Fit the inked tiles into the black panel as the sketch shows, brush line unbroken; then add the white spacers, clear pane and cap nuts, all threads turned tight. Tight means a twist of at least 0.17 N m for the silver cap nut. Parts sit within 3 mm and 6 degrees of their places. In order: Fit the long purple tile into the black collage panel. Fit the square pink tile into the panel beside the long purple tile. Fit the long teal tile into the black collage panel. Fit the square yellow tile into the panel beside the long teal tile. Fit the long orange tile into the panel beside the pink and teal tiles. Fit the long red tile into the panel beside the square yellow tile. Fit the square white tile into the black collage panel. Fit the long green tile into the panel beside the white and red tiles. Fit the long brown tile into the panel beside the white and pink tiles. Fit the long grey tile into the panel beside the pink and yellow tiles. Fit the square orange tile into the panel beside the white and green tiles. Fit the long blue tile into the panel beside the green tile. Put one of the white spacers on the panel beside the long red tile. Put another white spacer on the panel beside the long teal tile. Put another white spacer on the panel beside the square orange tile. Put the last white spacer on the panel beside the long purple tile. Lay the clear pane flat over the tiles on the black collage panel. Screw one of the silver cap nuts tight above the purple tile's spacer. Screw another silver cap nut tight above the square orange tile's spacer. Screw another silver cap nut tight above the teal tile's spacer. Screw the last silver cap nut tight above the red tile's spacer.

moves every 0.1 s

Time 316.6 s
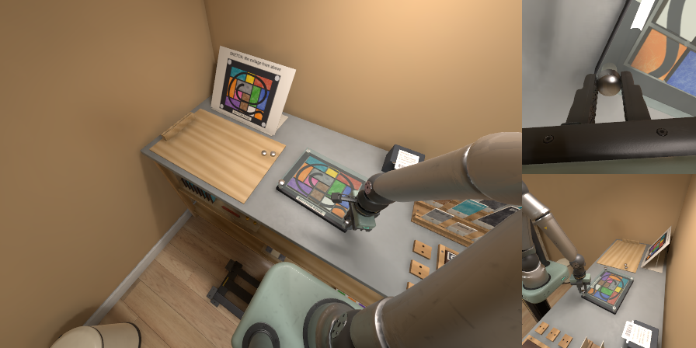C556 R574659307500600500523500597023e567523262

R500500500500559500500
R500500500500559500500
R500500500500559500500
R500500500500558500500
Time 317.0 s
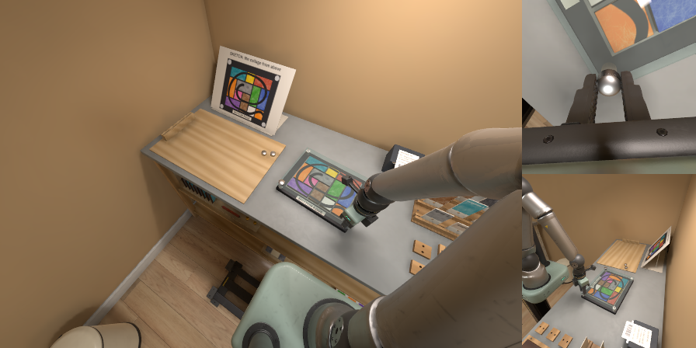C556 R574659307500600500591500542023e562522264

R500500500500558500500
R500500500500558500500
R500500500500558500500
R500500500500558500500
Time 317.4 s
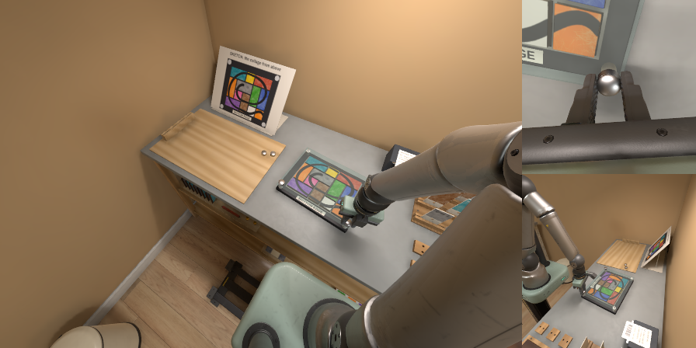C556 R574659307500600500589500455023e557522265

R500500500500559500500e486501505
R500500500500559500500
R500500500500558500500
R500500500500558500500
